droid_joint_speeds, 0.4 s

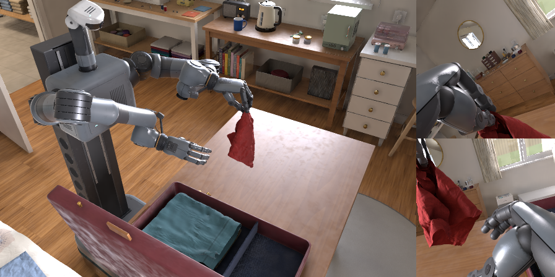R joints 115 39 -109 127 -164 65 3, 486 106 217, 33 77 -55, 94 -27 18, 64, tips 17 7 123, 27 87 125, 6 87 125, -16 87 121. L joints 56 60 -41 125 18 -103 77, 607 212 389, 46 22 -86, -78 -37 -51, 0, tips 14 -37 124, 24 -50 125, 6 -50 125, -13 -47 121. Torso joints 608. Base. Camera 1116 -671 1054, -48 62 -62, 80 60 -2

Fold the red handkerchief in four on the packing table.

[0.00, -0.36, -0.04, -0.22, 0.02, 0.28, 0.47, 0.34, 0.000, 0.000, 0.000, 0.000, 0.000, 0.000, 0.000, 0.000, 0.000, 0.000, 0.000, 0.000, 0.19, -0.12, -0.03, -0.12, 0.05, -0.25, 0.02, 1.00, 0.000, 0.000, 0.000, 0.000, 0.000, 0.000, 0.000, 0.000, 0.000, 0.000, 0.000, 0.000, -0.001, 0.000, 0.000, 0.000]
